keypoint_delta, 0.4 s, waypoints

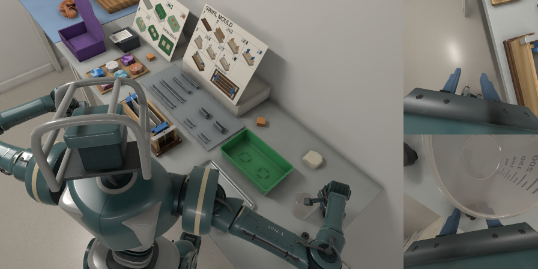R 479 1077 432, 16 99 3, -21 1 98, 50. L -494 941 786, -7 94 34, 98 0 18, 45. Base. Camera 1087, 0 80 60, 100 -1 0

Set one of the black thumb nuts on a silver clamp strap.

R500500500491501539508501461
